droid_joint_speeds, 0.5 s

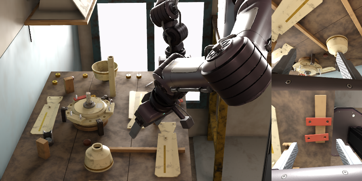R joints 71 59 -117 128 -59 -33 57, 252 -209 63, 0 0 -100, -100 -8 0, 76. L joints 84 74 -125 137 -26 -31 83, 340 149 147, 35 -35 -87, 70 71 0, 80. Torso joints 833. Base. Camera 286 1169 861, 7 -86 -50, -100 -6 -3

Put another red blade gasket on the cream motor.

[-0.05, -0.02, -0.01, -0.06, 0.07, -0.02, -0.06, 0.31, 0.00, 0.00, 0.00, 0.00, 0.00, 0.00, 0.00, 0.27, 0.000, 0.000, 0.000, 0.000]
